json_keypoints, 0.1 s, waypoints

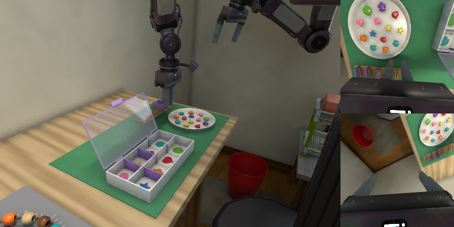R 377 -74 1066, 26 -4 -96, 25 97 2, 110. L 433 224 862, 0 0 -100, -15 99 0, 18. Camera -19 819 1169, 54 -73 -42, -79 -61 3
{"right": {"points": [346.3, -68.4, 1181.3, 360.7, -136.6, 1064.0, 393.9, -10.9, 1067.1]}, "left": {"points": [433.4, 223.6, 982.0, 430.4, 242.7, 862.0, 435.9, 204.9, 861.9]}}

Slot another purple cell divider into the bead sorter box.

{"right": {"points": [345.9, -68.0, 1181.2, 360.3, -136.2, 1063.8, 393.5, -10.5, 1067.0]}, "left": {"points": [473.9, 198.2, 976.0, 472.5, 216.8, 855.9, 478.1, 179.0, 856.1]}}
